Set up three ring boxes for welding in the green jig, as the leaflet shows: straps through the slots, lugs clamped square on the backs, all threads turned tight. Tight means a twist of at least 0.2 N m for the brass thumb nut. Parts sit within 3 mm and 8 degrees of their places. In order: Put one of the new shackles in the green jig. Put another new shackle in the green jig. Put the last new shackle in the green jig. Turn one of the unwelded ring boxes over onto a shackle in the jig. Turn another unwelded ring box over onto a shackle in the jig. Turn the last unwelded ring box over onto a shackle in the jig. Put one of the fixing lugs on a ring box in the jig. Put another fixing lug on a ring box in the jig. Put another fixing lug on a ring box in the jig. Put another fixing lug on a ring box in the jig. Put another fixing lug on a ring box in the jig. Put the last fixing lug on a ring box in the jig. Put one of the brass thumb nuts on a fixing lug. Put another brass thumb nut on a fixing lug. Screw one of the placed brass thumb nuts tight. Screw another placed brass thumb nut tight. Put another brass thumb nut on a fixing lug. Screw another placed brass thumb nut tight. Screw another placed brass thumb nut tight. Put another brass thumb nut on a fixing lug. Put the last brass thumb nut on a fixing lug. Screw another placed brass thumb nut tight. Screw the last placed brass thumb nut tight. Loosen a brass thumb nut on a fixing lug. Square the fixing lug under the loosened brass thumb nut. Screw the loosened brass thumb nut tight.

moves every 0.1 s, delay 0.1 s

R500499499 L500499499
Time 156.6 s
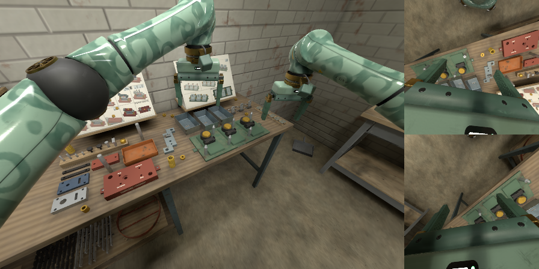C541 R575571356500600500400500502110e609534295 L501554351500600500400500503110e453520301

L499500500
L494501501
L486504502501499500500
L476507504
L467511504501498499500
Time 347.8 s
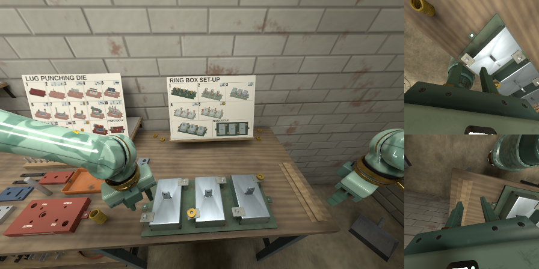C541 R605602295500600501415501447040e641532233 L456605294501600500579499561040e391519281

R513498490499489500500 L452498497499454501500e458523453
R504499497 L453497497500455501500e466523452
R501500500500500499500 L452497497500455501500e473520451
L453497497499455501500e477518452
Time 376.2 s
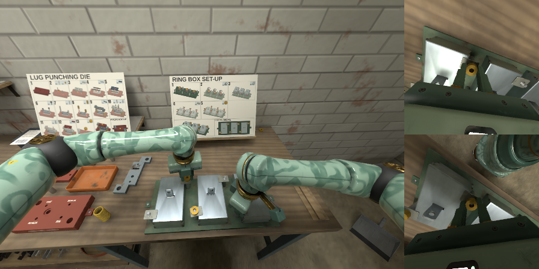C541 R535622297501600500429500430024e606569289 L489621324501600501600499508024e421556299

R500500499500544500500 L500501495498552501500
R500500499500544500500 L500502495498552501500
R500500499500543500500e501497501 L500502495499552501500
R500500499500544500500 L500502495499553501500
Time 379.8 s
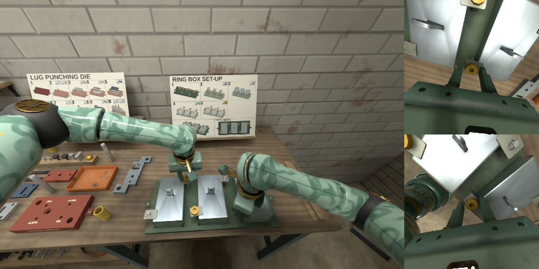C541 R535622297501600500537500593036e602586281 L489621323500600500402500478036e425537302

R500500500500450500464 L500500499500450499464
R500499500500468500500 L500499500500468500500
R500499500500491500500 L500499500500491500500
R499499499500520500500 L500499500500521500500
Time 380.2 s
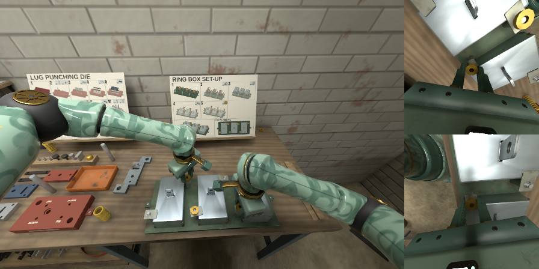C541 R535622297501600500479500598026e601588280 L489621323500600500430500428026e427533302

R499499499500544500500e504492505 L500499499500544500500
R499499499500554500500 L500500499500554500500
R500499499500556500500 L500500499500556501500
R500499499500556500500e504490506 L500500499500556501500
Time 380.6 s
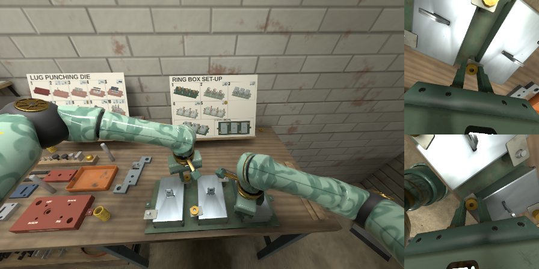C541 R535622297501600500541500591026e602585282 L489621323501600500401501484026e425537302

R500499499500556500500 L500500499499556501500
R500499499500556500500 L500500498499556501500
R500499500500555500500 L500500498500555501500
R500499500500556500500e502492504 L500500498500556501500
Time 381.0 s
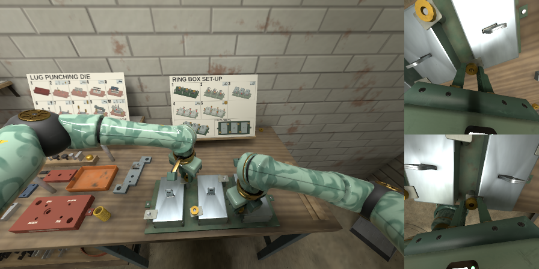C541 R535622297500600500595500531026e604580284 L489621324501600500422501562026e423542302

R500500500500556500500 L500500498500556501500
R500500500500555500500 L500500498500555501500
R500500500500556500500 L500501498500556501500
R500500500500555500500e501493503 L500501498499556501500
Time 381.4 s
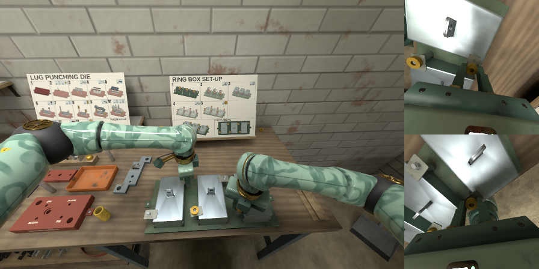C541 R535622297500600500586500449026e605576286 L489621324501600500494500600026e422548301

R501500499500555500500 L500501498499555501500
R501500499500556500500 L500501498499555500500
R501500499500556499500e500493504 L500501497499556500500
R501500499500555499500 L500501497499556501500
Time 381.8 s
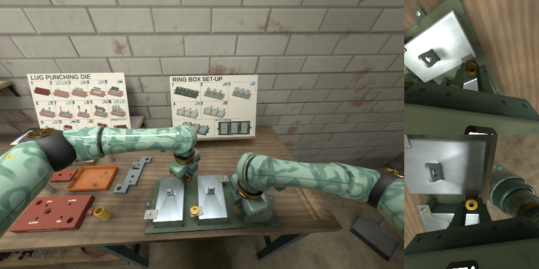C541 R535622297500600500520500402026e606572288 L489621324501600501570499571026e421553300

R501500499500555500500 L500501497499556501500
R501500499500556500500 L500501497499556501500
R501500499500556500500e500495503 L500501497499556501500
R501500499500556500500 L500501497499556501500
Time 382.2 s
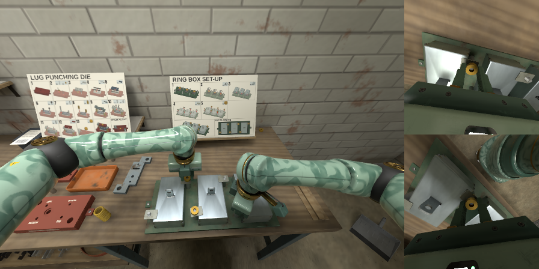C541 R535622298500600500441500419026e606569290 L489621324501600501600499496026e421557299

R501500498500556500500 L500501497499556501500
R501500498500555500500 L501501497499555501500
R501500498500555500500e500495502 L501501497499556501500
R500500498500555500500 L501501496499555501500
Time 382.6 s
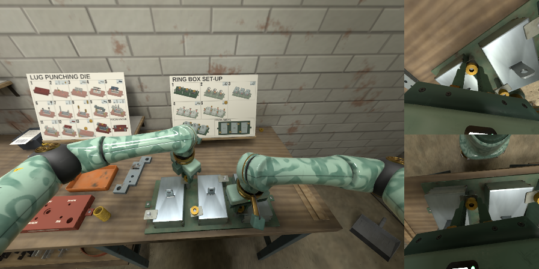C541 R535622297500600500401500490026e607566291 L489621324501600501564500423026e421561298

R500500498500552500500 L501501496499552500500
R500500498500532500500 L501501496499533500500
hold
hold
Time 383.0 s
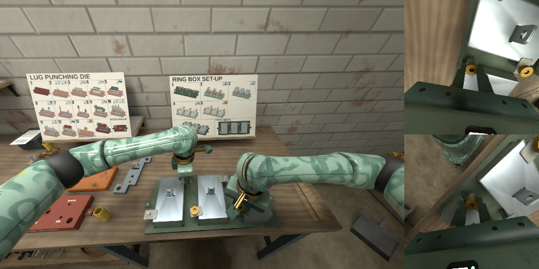C541 R535622297501600500412500548026e606563292 L489621324500600501509501400026e421565296

L501501496499500500500
hold
R500499498500500500510 L501501496499500500510
hold
R500498499500497500500 L501500497499497500500
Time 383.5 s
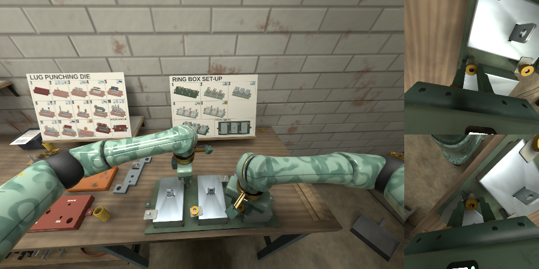C541 R535622297501600500413500548036e606563292 L489621324500600500508500400035e421565297

R500499500500478500500 L500499500500478500500
R500500501500457500500e500507497 L500499501500456500500
R500500500500447500500 L500499500500446500500
R500499499500444500500 L500499499501444500500
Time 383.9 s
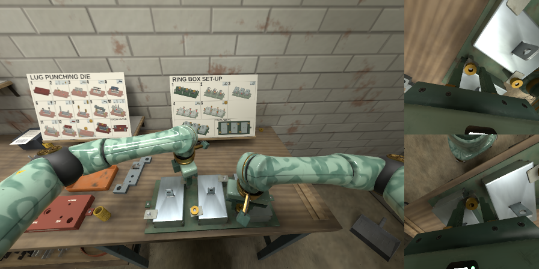C541 R535622297500600500400500508036e606564292 L489621324500600500549500413036e421563297

R500499499500444500500e499508496 L500499500501444500500
R500500499500444500500 L500500500500444500500
R500500500500445500500 L500500500500445500500
R500500500500445500500 L500499500501445500500
